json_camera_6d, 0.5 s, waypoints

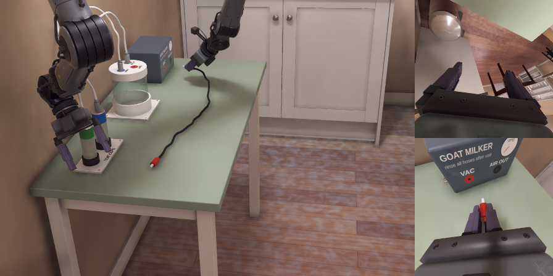R -68 -284 2270, -54 38 75, 49 -58 65, 16. L -308 49 1503, 45 89 -5, 89 -45 -8, 94. Base. Camera 1678, -5 -88 -48
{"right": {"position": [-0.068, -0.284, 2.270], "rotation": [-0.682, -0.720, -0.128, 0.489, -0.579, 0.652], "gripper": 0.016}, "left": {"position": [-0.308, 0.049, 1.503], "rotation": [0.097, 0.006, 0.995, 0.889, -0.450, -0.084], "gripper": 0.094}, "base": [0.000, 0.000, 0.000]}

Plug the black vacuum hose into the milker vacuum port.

{"right": {"position": [-0.102, -0.282, 2.286], "rotation": [-0.733, -0.595, -0.330, 0.193, -0.648, 0.737], "gripper": 0.000}, "left": {"position": [-0.308, 0.049, 1.503], "rotation": [0.097, 0.007, 0.995, 0.889, -0.450, -0.084], "gripper": 0.094}, "base": [0.000, 0.000, 0.000]}
